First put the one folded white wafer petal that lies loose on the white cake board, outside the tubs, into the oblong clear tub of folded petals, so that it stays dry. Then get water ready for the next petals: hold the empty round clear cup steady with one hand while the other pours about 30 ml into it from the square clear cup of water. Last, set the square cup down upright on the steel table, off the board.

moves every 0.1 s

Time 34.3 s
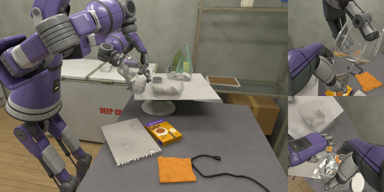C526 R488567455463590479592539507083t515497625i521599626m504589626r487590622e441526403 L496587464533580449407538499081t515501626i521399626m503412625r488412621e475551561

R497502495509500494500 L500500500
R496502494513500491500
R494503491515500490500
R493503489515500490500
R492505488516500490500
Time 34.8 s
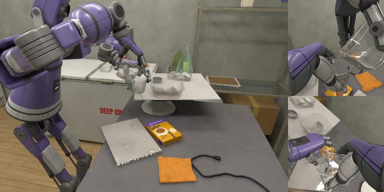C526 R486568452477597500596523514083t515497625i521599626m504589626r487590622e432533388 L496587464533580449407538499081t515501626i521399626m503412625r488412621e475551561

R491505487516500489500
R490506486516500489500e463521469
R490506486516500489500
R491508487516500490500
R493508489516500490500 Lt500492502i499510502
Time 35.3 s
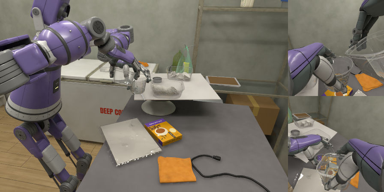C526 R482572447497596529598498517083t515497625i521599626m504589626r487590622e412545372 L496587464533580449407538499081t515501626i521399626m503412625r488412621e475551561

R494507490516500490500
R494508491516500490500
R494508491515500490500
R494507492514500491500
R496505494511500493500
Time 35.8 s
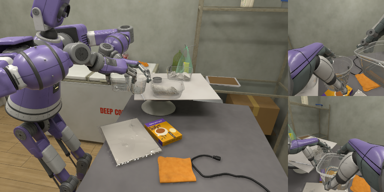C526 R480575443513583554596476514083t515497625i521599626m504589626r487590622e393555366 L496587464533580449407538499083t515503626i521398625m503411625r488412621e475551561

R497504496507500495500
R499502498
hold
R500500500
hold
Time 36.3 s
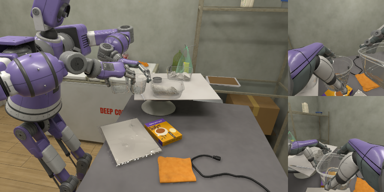C526 R479576442517579559595471512083t515497625i521599626m504589626r487590622e389556365 L496587464533580449407538499083t515503626i521398625m503411625r488412621e475551561

hold
hold
hold
hold
hold
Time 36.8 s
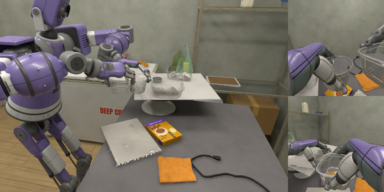C526 R479576442517579559595471512083t515497625i521599626m504589626r487590622e389556365 L496587464533580449407538499083t515503626i521398625m503411625r488412621e475551561

hold
hold
hold
hold
hold
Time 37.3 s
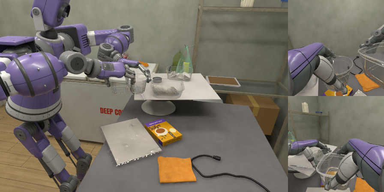C526 R479576442517579559595471512083t515497625i521599626m504589626r487590622e389556365 L496587464533580449407538499083t515503626i521398625m503411625r488412621e475551561

hold
hold
hold
hold
hold
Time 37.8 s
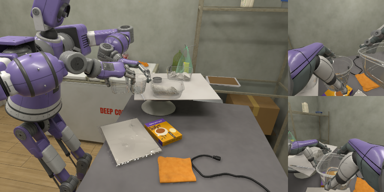C526 R479576442517579559595471512083t515497625i521599626m504589626r487590622e389556365 L496587464533580449407538499083t515503626i521398625m503411625r488412621e475551561

hold
hold
Lt500492501m502508499
hold
hold
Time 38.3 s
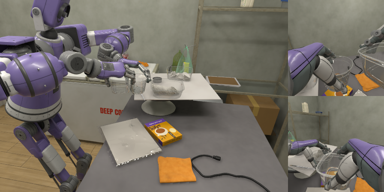C526 R479576442517579559595471512083t515497625i521599626m504589626r487590622e389556365 L496587464533580449407538499082t515502626i521399625m504412625r488412621e475551561

hold
hold
hold
hold
hold
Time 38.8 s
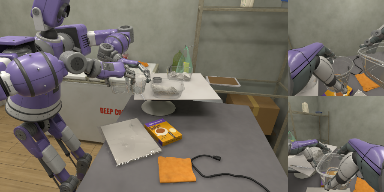C526 R479576442517579559595471512083t515497625i521599626m504589626r487590622e389556365 L496587464533580449407538499081t515502625i521400626m504413626r488412621e475551561

R501503497501501500500 L503500504
R502507493501503500500 L507500509500501500500e495491511
R504512486500505500500 L514500517500502500500e490483522
R505517480499506500500 L520499524500503499500e485478530
R507523472499508500500 L525499531500504499500t500492502i499508502m500506500e480480535
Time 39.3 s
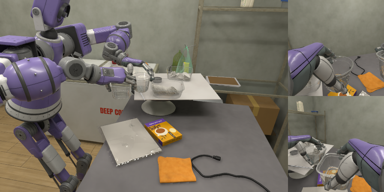C526 R480579438520579558595471507083t515497625i521599626m504589626r487590622e386557365 L500588469532579449407538501081t515502625i521400626m504413626r488412621e471546569

R509528467500510500500 L529499536500504500500e476483537
R510530465500511500500 L531499538500504500500e474487538
R510530464500511500500 L531499538500505500500
R510533463500512500500 L532502539500505500500
R510532463499512500500 L532500538500505499500
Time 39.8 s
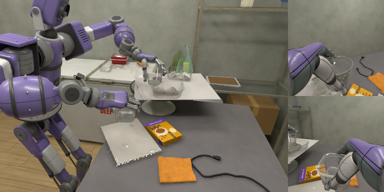C526 R486596418531579553595471487083t515497625i521599626m504589626r487590622e380559365 L517588490528579446408539509084t515504625i521398625m503411626r488412621e459541588

R510531463499512500500 L531499538500505499500
R510531463500511500500 L531500537500504500500
R509532465500511500500 L532500538500504500500
R509532469499510500500 L531500537500505499500
R508533475499507500500 L530500537500505499500
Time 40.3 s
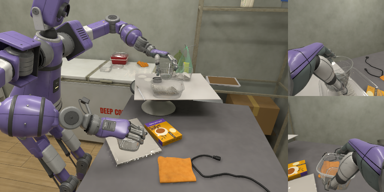C526 R492613399541579545591471469083t515497625i521599626m504589626r487590622e381562365 L534588510524579444410540517084t515503625i521398625m503411626r488412621e452540594

R506536479500505500500 L531500538500504500500
R504537484500503500500 L531499536500504499500
R503537489 L529499534500504499500
R503537492499501500500 L524502529500503500500
R502535494 L518506522500502500500
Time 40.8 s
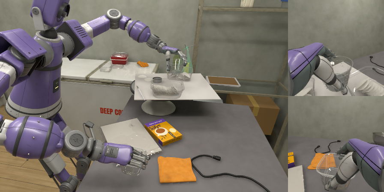C526 R494633391543579543589471465083t515497625i521599626m504589626r487590622e385573367 L549588528520579442412540524084t515503626i521398625m503411626r488412621e455532588

R501531495 L511514514
R501526496 L507520508500501500500
R501518497 L503525503
R500512498 L501528501
R500507499 L500528500
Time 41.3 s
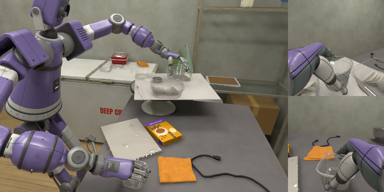C526 R494645389543579543589471465083t515497625i521599626m504589626r487590622e386583369 L552599532519579441412540526084t515503626i521398625m503411626r488412621e459540587

R500504500 L500523500
L499518500
L499512500
L500507500
L500504500
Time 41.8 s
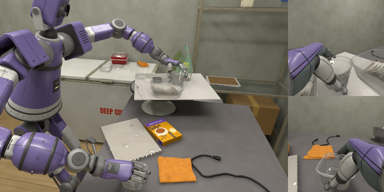C526 R494646389543580543589471465082t515497625i521599626m504589626r487590622e386584370 L552607532519579441412540525084t515503626i521398625m503411626r488412621e460546587

hold
Lt501491502i499511502
hold
hold
hold
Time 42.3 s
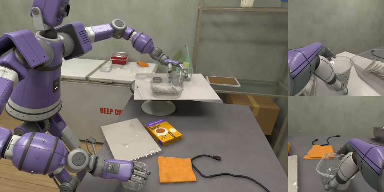C526 R494646389543580543589471465082t515497625i521599626m504589626r487590622e386584370 L552608532519579441412540525083t516503626i521398625m503411626r488412621e460547587

hold
hold
Rt500505501i500499500m500497500 Lt500496501i500505502m500504500
Rt500499500i500501500m500499500 Lt500501500i500500501m500501500
Rm500501500r500501500 Li500499500m500499500r500499500
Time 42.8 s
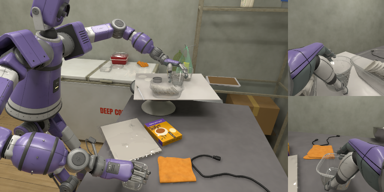C526 R494646389543580543589471465084t515496625i521599626m504590626r487590622e386584370 L552608532519579441412540525086t516504625i521396625m503410627r488412621e460547587

Rt500499500i500502499m500502500r500502500 Lt500501500m500499500r500498500
Rt500499500i500503499m500502500r500503500 Li499500500m500498500r500497500
Rt500499500i500503499m500503500r500503500 Lt500501500i500499500m500498500r500496500
Rt500493498i500513494m500514499r500510500 Lt499509495i500494496m501487499r500487500
Rt500486494i499519489m501524495r501524494 Lt499519490i500490493m501474493r500481497
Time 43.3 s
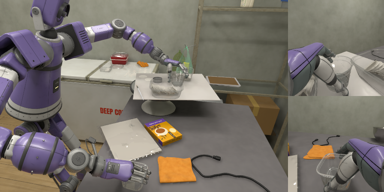C526 R494646389543580543589471465093t515491624i521603625m504596626r487596622e386584370 L552608532519579441412540525095t516509624i521394624m503405627r488406622e460547587

Rt500483492i500519488m500519495r501522494 Lt499521488i500489492m501476492r500482496
Rt500492496i500509493r501512496 Lt498514491i500491493m500489495r500487496
Rt500499499i500501499m500502498 Lt500501499i500498499m500500499
Rt502503501i500496503r500498500 Lt500494504i500503503
Ri500495504 Lt499492505m500502501
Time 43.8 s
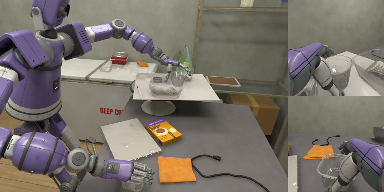C526 R494646389543580543589471465096t516479619i521618617m504614621r488615617e386584370 L552608532519579441412540525096t515524616i521384618m504385620r488386617e460547587

Ri500495503 Lt501496502
Rt499500500 Lt501498501
Rt498500500 Lt501499500
hold
hold
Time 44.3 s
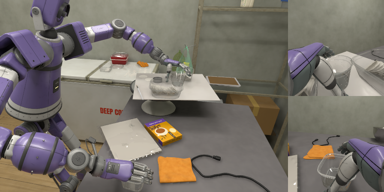C526 R494646389543580543589471465096t515480619i521613619m504614621r488614617e386584370 L552608532519579441412540525096t516520619i521387620m504386621r488386617e460547587

hold
hold
hold
hold
hold
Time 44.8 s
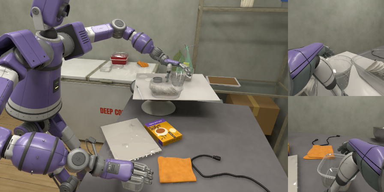C526 R494646389543580543589471465096t515480619i521613619m504614621r488614617e386584370 L552608532519579441412540525096t515520618i521387620m504386621r488386617e460547587

R500498500 L500498501
R499495499 L500495502
R497491498 L499491503
R496487497 L498486505
R495482496 L498480506
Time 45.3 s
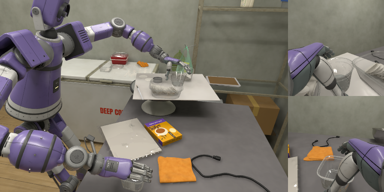C526 R493643389543580543589471465096t515480619i521613619m504614621r488614617e385581369 L552604534519579441412540525096t515520618i521387620m504386621r488386617e459544588

R494475494e490484495 L497475508
R493470493e489477494 L496470510
R491463492 L496466511
R491462491 L496465511
R492470493 L497471510
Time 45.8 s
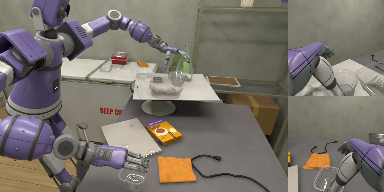C526 R490626385543580542589470465096t515480619i521613619m504614621r488614617e379567366 L550588539519579441412541525096t515520618i521387620m504386621r488386617e454533589

R495478495 L498478507
R497488498 L499488504
R499495499
hold
hold
